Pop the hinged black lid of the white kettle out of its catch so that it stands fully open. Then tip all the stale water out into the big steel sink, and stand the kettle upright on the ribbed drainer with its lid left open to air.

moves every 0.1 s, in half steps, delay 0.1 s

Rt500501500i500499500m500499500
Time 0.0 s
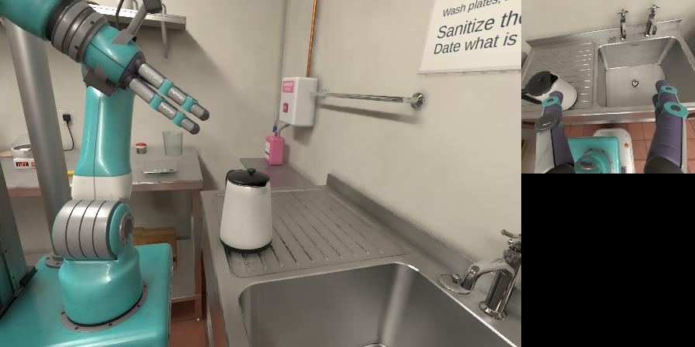C518 R477508340578556528527509404106t500437622i510562623m490562623e427497387

R505510505499496504500t500509500i500491500m500491500
R510528512500488512500t500512500i500488500m500488500
R520548524498478520500t500511499i500489499m500489499
R530566536495470526500t500508499i500490499m500490499
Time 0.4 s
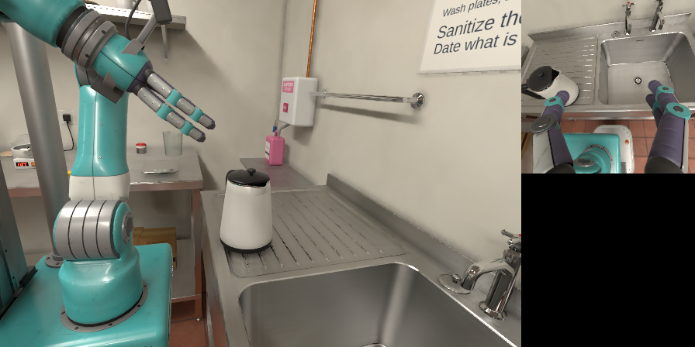C518 R478512342573560532533510406091t500446623i510552624m490552624e424497386

R540572548491468527500t500506500i500489500m500489500
R546572558488470522500t500506500i500488500m500488500
R548564568487472516500t500506500i500488500m500488500
R546558580486474510500t500507500i500489500m500489500
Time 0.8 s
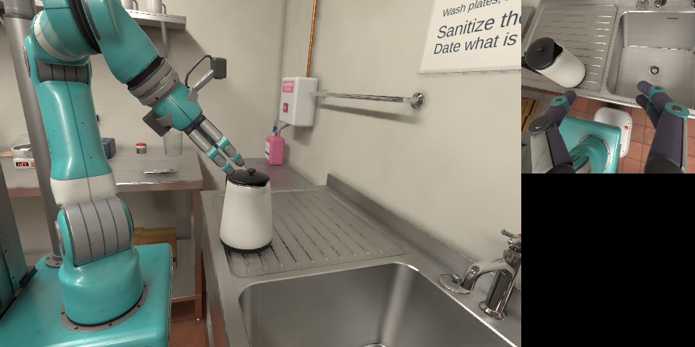C518 R487527353553574542551512415070t500454622i510539623m490539623e410495375

R542550591487474504500t500508500i500495500m500495500
R534542598490476498500t500508500i500495500m500495500
R525534605493478493500t500509500i500497500m500497500
R516528609498480491500t500499500i500497500m500497500
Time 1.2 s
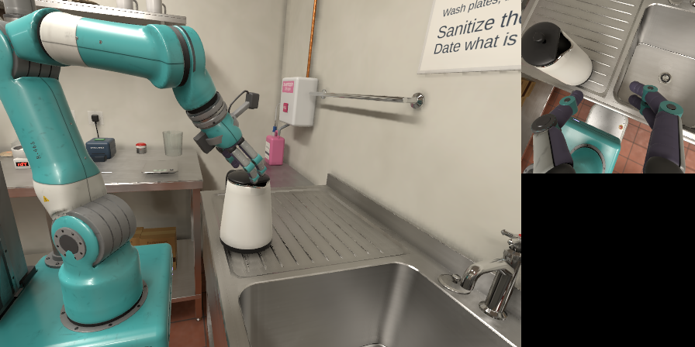C518 R495538373543579544566506425054t500463622i510531623m490531623e406493360

R503522611502480490500t500510498i500489498m500489498
R493518611504480489500t500503500i500498500m500498500
R482512606506482489500t500512498i500494499m500494499
R473508601508484489500t500500501i500505501m500505501
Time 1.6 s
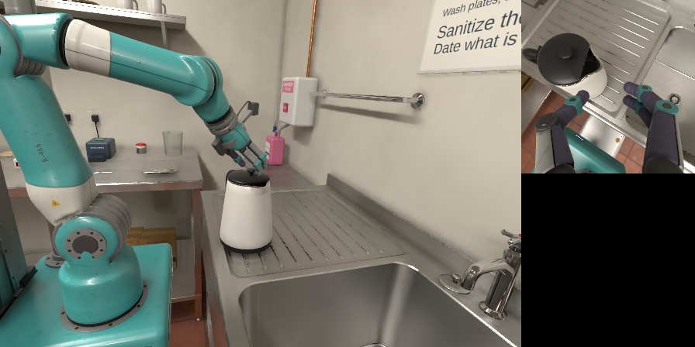C518 R496542396542576550576501435041t500470622i510525623m490525623e409492349

R472506582510486492500
R477504559507488495500t500496501
R485502534
R493500513502498498500
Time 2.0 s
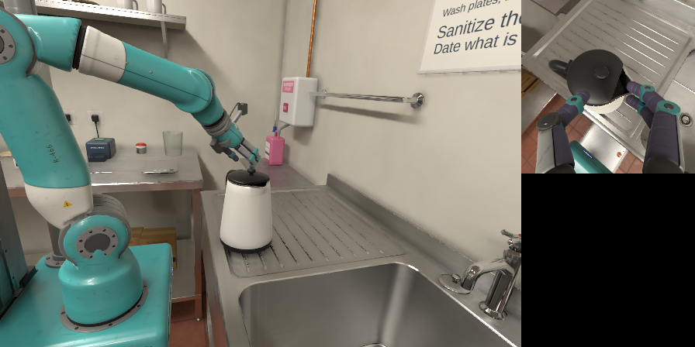C518 R491543412540571557582500443045t500470622i510529623m490529623e414492343

hold
R500498498502498500500
hold
hold
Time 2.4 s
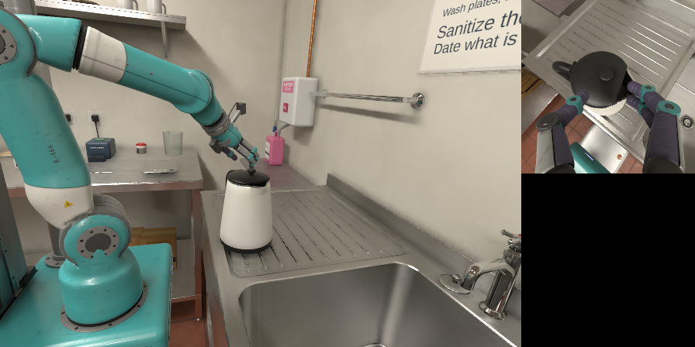C518 R491543412540571558582500443045t500470622i510529623m490529623e414492343

R502502502t500501500i500499500m500499500
R509516516t500505500i500495500m500495500
R517530530
R522534535t500505500i500495500m500495500
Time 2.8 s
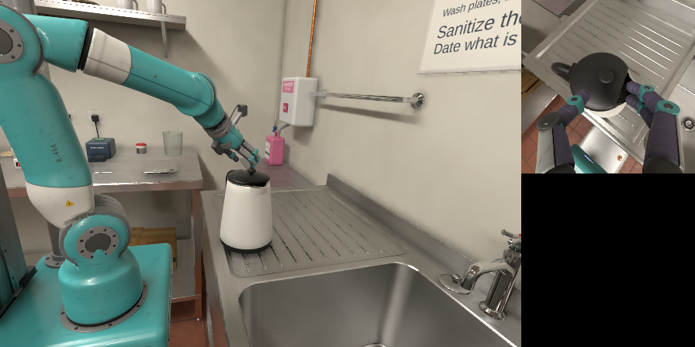C518 R492545415540571558582500443041t500472622i510527623m490527623e415491344

R518532532t500505500i500495500m500495500
R514526525t500506500i500494500m500494500
R511518516t500506500i500494500m500494500
R506510509t500506500i500494500m500494500
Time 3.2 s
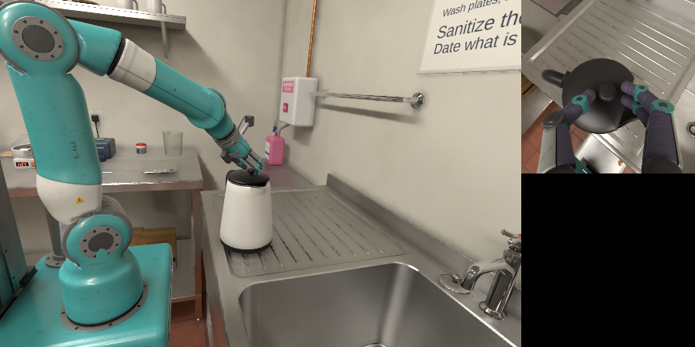C518 R496552421540571558582500443028t500478622i510521623m490521623e423490349

R503504505t500506500i500494500m500494500
Rt500501500i500494500m500494500
R502502500t500499500i500494500m500494500
Ri500494500m500494500
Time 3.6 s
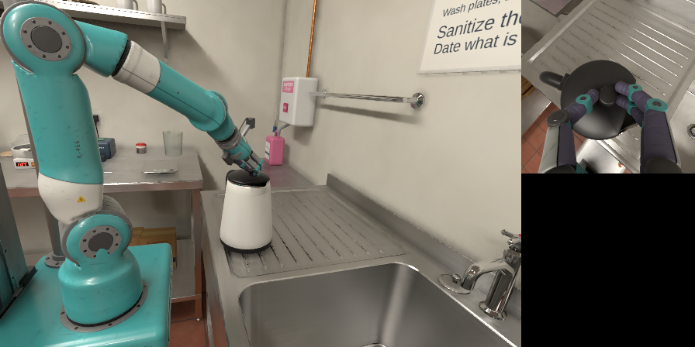C518 R496552422540571558582500443019t500482623i510514623m490515624e425489350

Ri500494500m500494500
Ri500494499m500499499
Rt500506498i500496498m500495498
Rt500518493i500489494m500487494
Rt500523489i500485492m500483492
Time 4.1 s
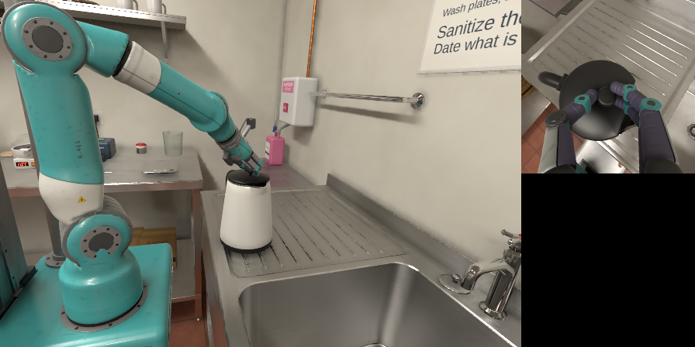C518 R496553422540571558582500443015t500481622i510509623m490511623e425489350

Rt500521490
Rt500523489i500484492m500482491
Rt500526487i500482491m500479489
R500496498496500497500t500527485i500481490m500478488
R498494500494500497500
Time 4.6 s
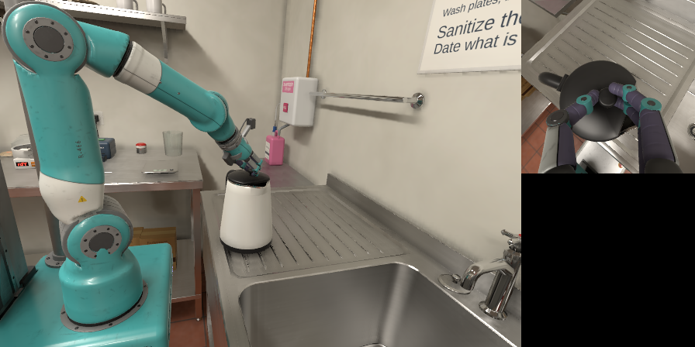C518 R496553422540571558582500443011t500484621i510507622m490510623e425489350

R496492501491500494500i500486494m500477488
R496488501485500491500
R495486503482500488500t500526486i500489495m500476487
R495484507478500486500
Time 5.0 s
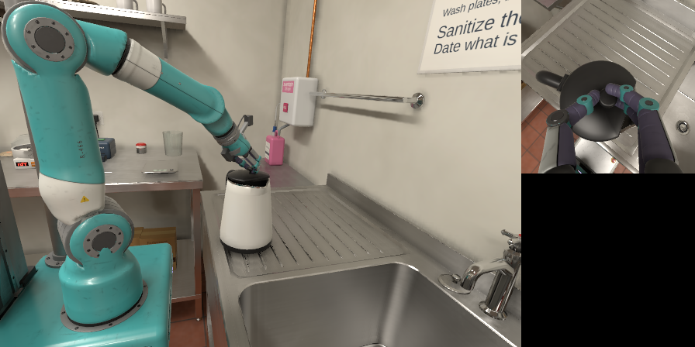C518 R496551423544573552582491443009t500484621i510504620m490510623e425489350

R492482509476500485500
R492482511473500483500
R490480512469500480500
R489480514469500480500
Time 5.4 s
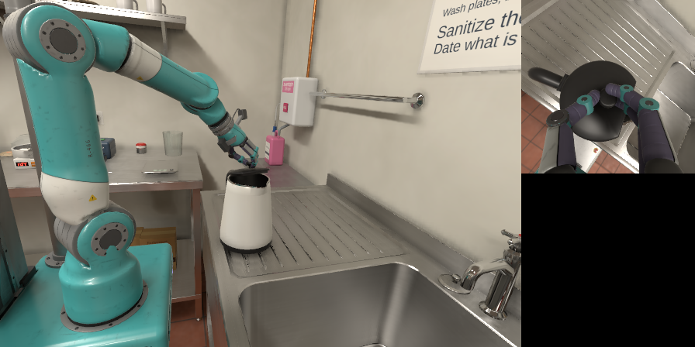C518 R495547424553576538580471447009t500484621i510504620m490510623e427489350

R489482516469500480500
R488482518467500480500
R486484520467498480500
R486486520467498480500i500489496m500475486
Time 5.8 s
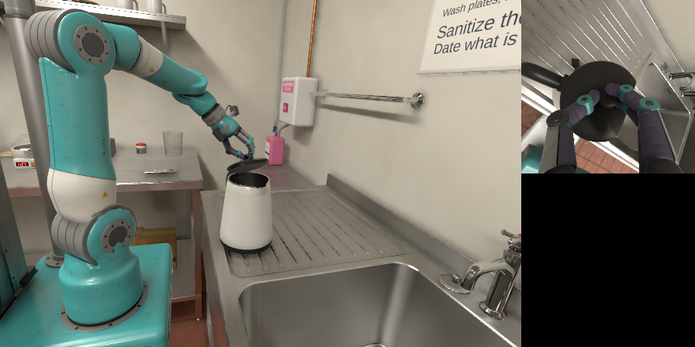C518 R492543428564574520573448456009t500484621i510504620m490510623e431489355

R486488520467500480500
R486490522469500480500
R486492522469500480500
R486494522467500480500
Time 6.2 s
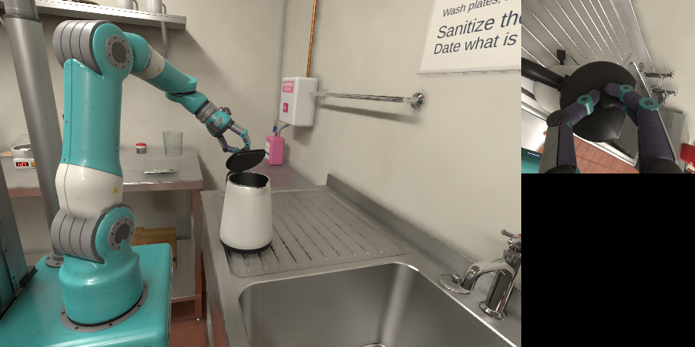C518 R490541432575566504564429471009t500484621i510504621m490510623e433490365

R486496522467500480500
R484498521469500480500i500491496m500475485
R484500521469500480500
R483502523469500480500
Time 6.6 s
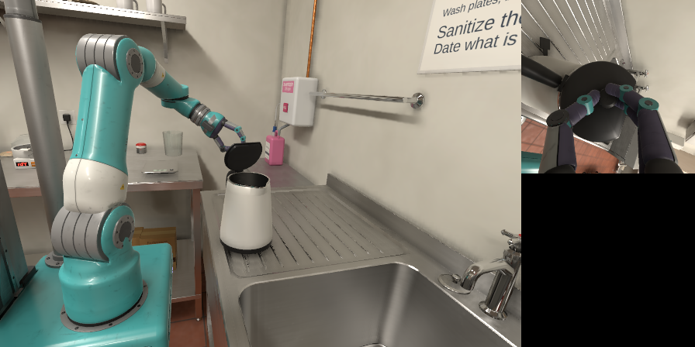C518 R487539437584553490552416489009t500484621i510504621m490510623e433493377

R483504523467500480500
R484504521469502482500t500524488i500493498m500476486
R487504516476502485500t500525487i500492498m500475486
R492504511482500488500t500526486i500491497m500474485
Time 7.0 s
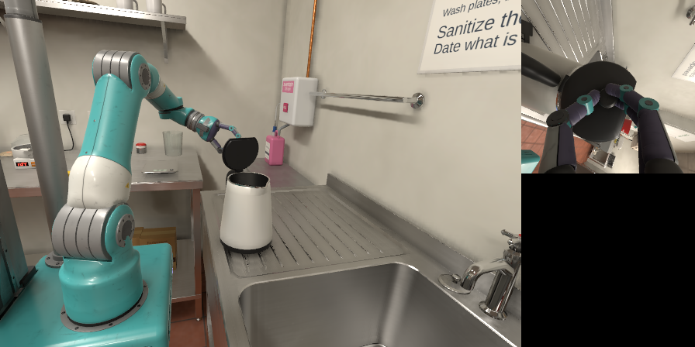C518 R484540441590538479540409509009t500484621i510504621m490510623e431498389

R495502505m500474484
hold
hold
hold
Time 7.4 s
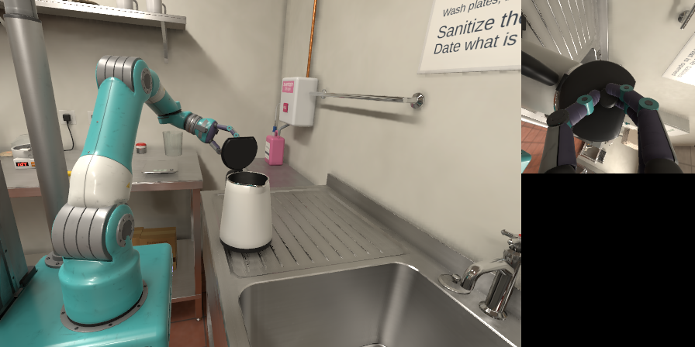C518 R483540442592533478537408514009t500484621i510504621m490511624e430500393

Rt500514494i500495498m500485493
R498500502498500500500t500501500i500499500m500499500
Rt500499500i500501500m500501500
R496498501t500498500i500503500m500502500
R485490503t500497499i500504500m500503499
R471480505502500500500t500492500i500514501m500510499
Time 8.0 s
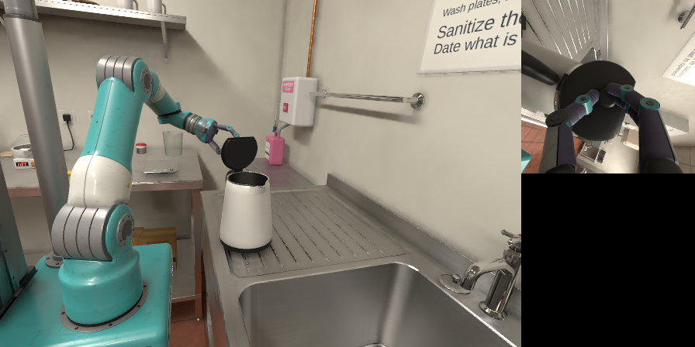C518 R483540442592533478536408515013t500482622i510505621m490514625e430500393

R453460501515502499500t500483501i500524502m500518498
R446444496529502499500t500477501i500529502m500523499
R456440487545502500500t500478500i500527501m500522499
R471444480553502500500t500487500
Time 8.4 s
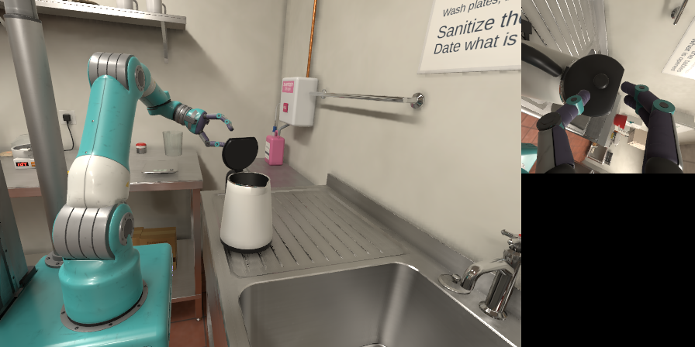C518 R473531443592535482536407501055t500463623i510531624m490533623e427497387

R484448475557502499500t500495500m500508500
R493452472557502499500
R497454471557500499500
R502454470557500499500
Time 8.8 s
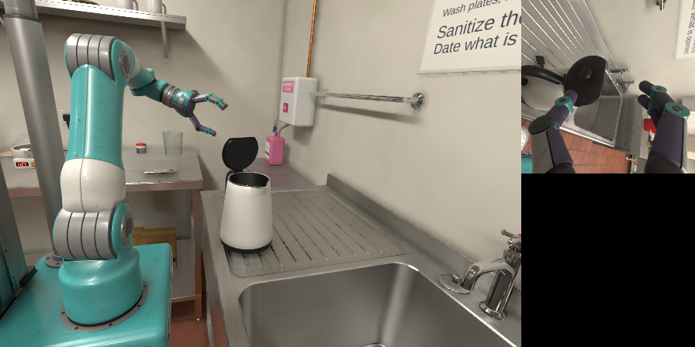C518 R469521438592539495535412467075t500454623i510543623m490544623e427493376

R504454468559502501500
R506456467559502501500
R508456467557502499500
R511454465557502499500
